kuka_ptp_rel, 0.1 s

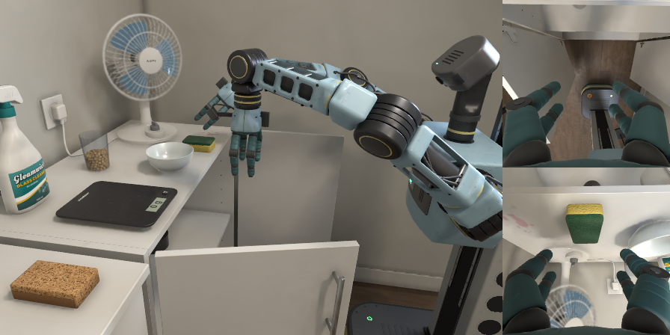R joints 124 8 -122 44 -73 59 124, 737 -128 971, 71 0 -71, 0 100 0, 94, tips 19 -55 131, 19 55 131, -19 55 131, -19 -55 131. L joints 132 12 -128 46 -43 102 -65, 561 162 952, 0 0 -100, 0 -100 0, 72, tips 19 44 131, 19 -44 131, -19 -44 131, -19 44 131. Torso joints 436. Camera 430 917 1280, 14 -90 -41, -99 -17 2

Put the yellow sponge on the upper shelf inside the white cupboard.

R: PTP_REL {A1 -1.34, A2 -0.28, A3 -0.26, A4 -0.65, A5 -0.32, A6 -1.05, A7 -0.02}
R: GRIP(85.7)
R: SET_thumb({thumb_x 0.0, thumb_y 2.0, thumb_z 0.0})
R: SET_index({index_x 0.0, index_y -2.5, index_z 0.0})
R: SET_middle({middle_x 0.0, middle_y -2.5, middle_z 0.0})
R: SET_ring({ring_x 0.0, ring_y 2.5, ring_z 0.0})
L: PTP_REL {A1 -0.07, A2 -0.07, A3 -0.01, A4 -0.15, A5 0.00, A6 0.04, A7 -0.05}
L: GRIP(71.9)
